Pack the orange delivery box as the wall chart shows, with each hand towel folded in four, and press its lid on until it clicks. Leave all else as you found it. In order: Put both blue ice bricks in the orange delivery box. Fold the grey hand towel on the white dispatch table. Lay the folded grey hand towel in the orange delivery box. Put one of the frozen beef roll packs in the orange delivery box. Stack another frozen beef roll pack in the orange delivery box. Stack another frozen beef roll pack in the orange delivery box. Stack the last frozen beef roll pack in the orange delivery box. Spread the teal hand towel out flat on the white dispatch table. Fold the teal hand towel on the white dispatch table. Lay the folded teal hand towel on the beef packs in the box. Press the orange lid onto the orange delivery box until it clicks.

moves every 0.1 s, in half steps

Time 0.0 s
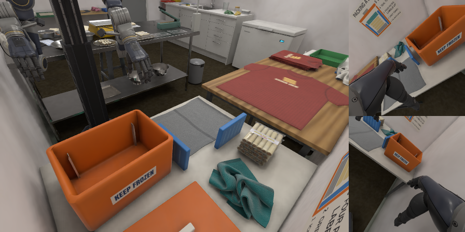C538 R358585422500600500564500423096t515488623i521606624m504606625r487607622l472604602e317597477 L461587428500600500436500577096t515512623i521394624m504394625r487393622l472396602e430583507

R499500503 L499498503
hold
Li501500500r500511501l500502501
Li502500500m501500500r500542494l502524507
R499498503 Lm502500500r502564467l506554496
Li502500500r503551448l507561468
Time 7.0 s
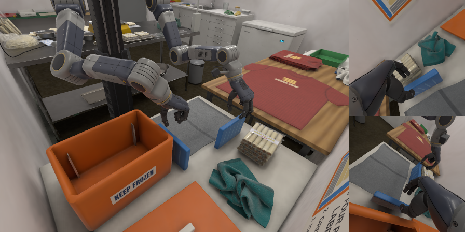C538 R502604371497600499581503558034t515522624i524571626m506571625r490540566l479539559e417562388 L569608397500600500435499576042t515482624i524425625m506425625r490460566l479461560e510578478

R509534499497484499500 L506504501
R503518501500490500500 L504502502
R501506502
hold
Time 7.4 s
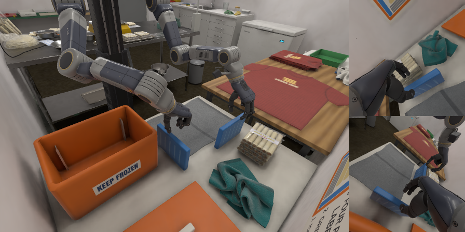C538 R504610371497600499576503565034t515522624i524571626m506571625r490540566l479539559e421561389 L571609396500600500435500576042t515482624i524425625m506425625r490460566l479461560e510578478

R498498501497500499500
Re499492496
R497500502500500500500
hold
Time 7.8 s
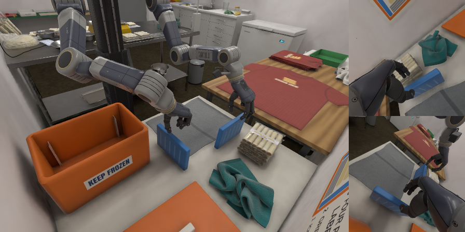C538 R504610370498600498576503565034t515522624i524571626m506571625r490540566l479539559e420560388 L570609396500600500435500576042t515482624i524425625m506425625r490460566l479461560e510578478

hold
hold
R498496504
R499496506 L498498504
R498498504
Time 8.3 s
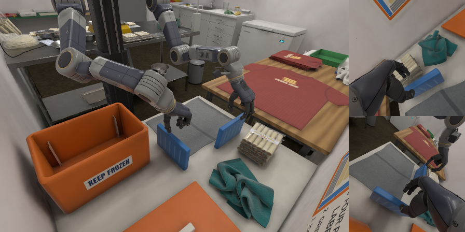C538 R504609371498600498576503565034t515522624i524571626m506571625r490540566l479539559e420561388 L570609397500600500435500576042t515482624i524425625m506425625r490460566l479461560e510578478

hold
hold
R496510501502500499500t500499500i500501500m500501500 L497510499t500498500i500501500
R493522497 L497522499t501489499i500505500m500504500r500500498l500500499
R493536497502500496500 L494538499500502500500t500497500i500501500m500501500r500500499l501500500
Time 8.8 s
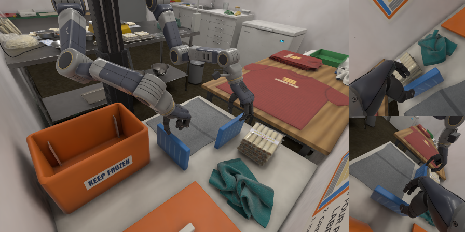C538 R503612370498600499576502565035t515522624i524572626m506572625r490540566l479539559e420561389 L570612396500600500435500576038t515479624i524426625m506425625r490460566l478461559e510578479

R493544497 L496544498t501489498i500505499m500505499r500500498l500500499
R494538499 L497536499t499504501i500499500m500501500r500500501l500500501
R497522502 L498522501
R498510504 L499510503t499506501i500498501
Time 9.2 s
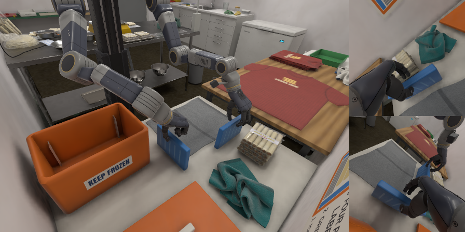C538 R503620370500600500576500565036t515521624i524572626m506572625r490540566l479539559e421564391 L570620396500600500436500577033t515476624i524428625m506428625r490460566l478461560e509579479

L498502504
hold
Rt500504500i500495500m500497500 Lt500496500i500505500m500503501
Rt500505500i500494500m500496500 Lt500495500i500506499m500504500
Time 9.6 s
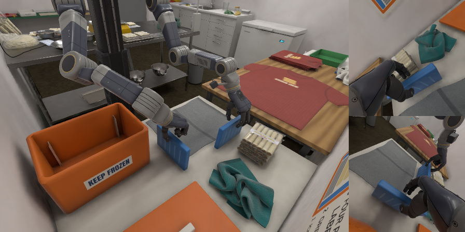C538 R503620370500600500576501565035t515522624i524571626m506572625r490540566l479539559e421564391 L570620396500600500436500577035t515478624i524428626m506428625r490460566l478461560e509579480

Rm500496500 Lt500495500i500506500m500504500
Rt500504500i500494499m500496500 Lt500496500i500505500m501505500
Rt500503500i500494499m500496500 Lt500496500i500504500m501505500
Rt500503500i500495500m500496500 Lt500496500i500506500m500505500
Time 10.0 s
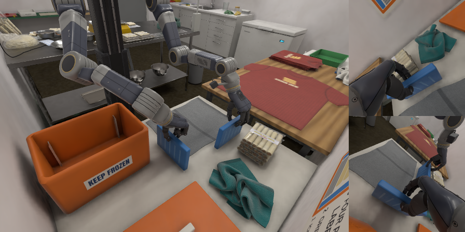C538 R503620370500600500576501565023t515527624i524563625m506566625r490540566l479539559e421564391 L570620396500600500436500577022t515472624i524435625m507435625r490460566l478461560e509579480

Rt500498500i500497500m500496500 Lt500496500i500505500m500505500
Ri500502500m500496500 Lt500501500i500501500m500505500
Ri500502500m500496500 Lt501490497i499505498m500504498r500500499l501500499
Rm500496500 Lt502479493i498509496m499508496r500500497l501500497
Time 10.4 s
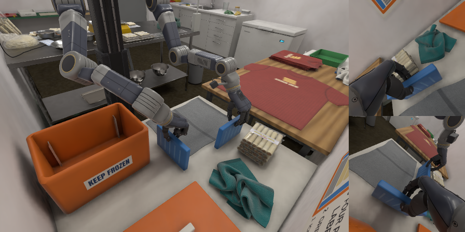C538 R503620370500600500576501565022t515525624i524563625m506562625r490540566l479539559e421564391 L570620396500600500436500577019t515472624i524438626m507438626r490460566l478461560e509579480

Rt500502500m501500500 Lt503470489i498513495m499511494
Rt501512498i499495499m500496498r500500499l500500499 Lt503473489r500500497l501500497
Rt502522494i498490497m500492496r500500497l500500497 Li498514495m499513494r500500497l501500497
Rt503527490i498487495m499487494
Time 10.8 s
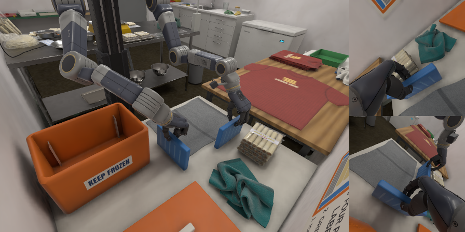C538 R503620370500600500576501565018t515529624i523562625m506561625r490540565l479539558e421564391 L570620396500600500436500577016t515469624i524438625m506438625r490460562l479461556e509580480

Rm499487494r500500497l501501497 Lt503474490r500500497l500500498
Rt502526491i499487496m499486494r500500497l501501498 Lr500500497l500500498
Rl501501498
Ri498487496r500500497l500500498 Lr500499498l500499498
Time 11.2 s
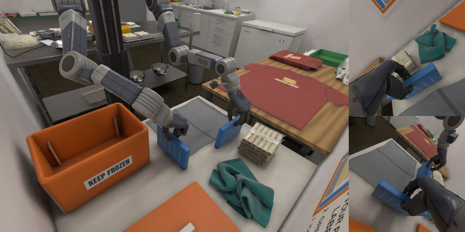C538 R503620370500600500576501565016t515529624i524561625m506561625r490540561l479540555e421564391 L570620396500600500436500577016t515469624i523438625m506438625r490460559l479460553e509580480

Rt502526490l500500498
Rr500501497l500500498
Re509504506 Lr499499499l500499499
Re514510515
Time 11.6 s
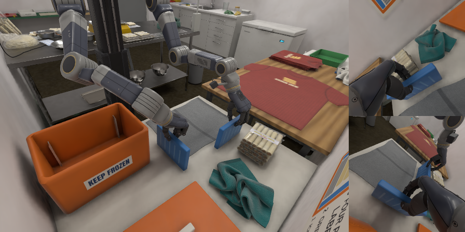C538 R503620370500600500576500565016t515529624i523561625m507561625r490541558l479540552e421565391 L570620396500600500436500577016t515469624i523438625m506438625r490459557l478459552e509580480

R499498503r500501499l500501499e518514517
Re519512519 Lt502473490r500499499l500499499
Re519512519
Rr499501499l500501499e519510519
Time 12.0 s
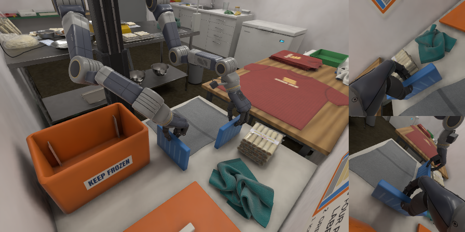C538 R503620370500600500576500565016t515529624i523561625m507561625r490541557l478541551e424568396 L570620396500600500436500577016t515469624i523438625m506438625r490458556l478458551e509580480

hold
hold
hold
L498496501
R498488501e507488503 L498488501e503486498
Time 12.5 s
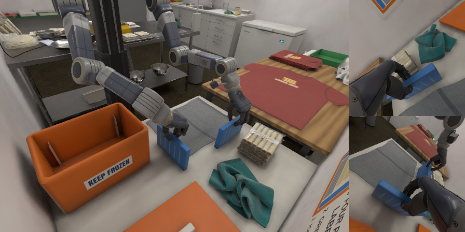C538 R503620370499600500576501565016t515529624i523561625m507561625r490542556l478542551e425569397 L570620396500600501436499577016t515469624i523438625m506438625r490458556l478458551e509580480

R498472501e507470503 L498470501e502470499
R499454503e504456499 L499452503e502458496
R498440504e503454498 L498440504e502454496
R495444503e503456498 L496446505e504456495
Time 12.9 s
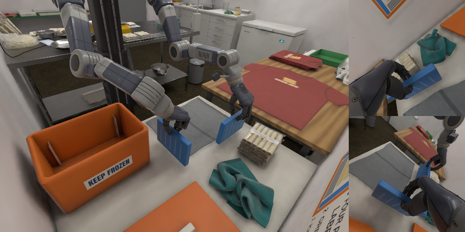C538 R503611370500600500576501565016t515530624i523561625m507561625r490542556l478542551e425563397 L570611396500600500436500577016t515469624i523438625m506438625r490458556l478458551e509573480

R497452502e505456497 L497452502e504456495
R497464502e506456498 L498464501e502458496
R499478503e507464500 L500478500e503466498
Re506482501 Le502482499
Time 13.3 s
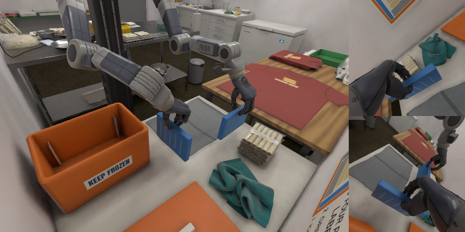C538 R503605369500600500576501565016t515530624i523561625m507561625r490542556l478542551e425555397 L570605396500600500436500577016t515469624i523438625m506438625r490458556l478458551e509565480

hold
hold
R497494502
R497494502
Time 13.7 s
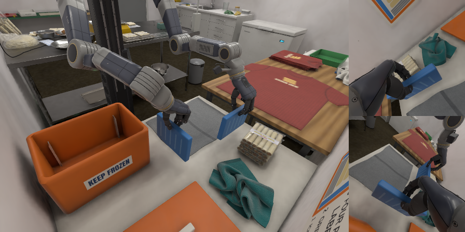C538 R503605369499600500576501565016t515530624i523561625m507561625r490542556l478542551e425555398 L570605396500600500436500577016t515469624i523438625m506438625r490458556l478458551e509565480

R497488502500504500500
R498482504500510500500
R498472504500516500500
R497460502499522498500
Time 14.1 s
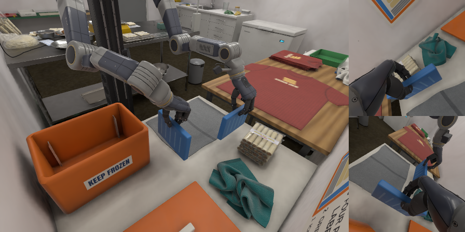C538 R503602369499600500582501558016t515530624i523561625m507561625r490542556l478542551e424556398 L570605396500600500436499577016t515469624i523438625m506438625r490458556l478458551e509565480

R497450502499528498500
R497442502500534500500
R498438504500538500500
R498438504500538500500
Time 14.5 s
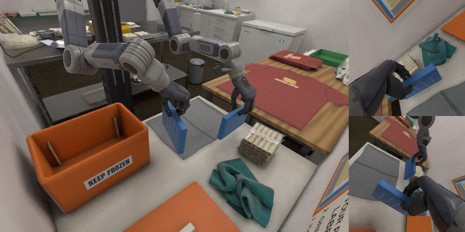C538 R503590369500600500594500535016t515530624i523561625m507561625r490542556l478542551e419560400 L570605396500600500436499577016t515469624i523438625m506438625r490458556l478458551e509565480

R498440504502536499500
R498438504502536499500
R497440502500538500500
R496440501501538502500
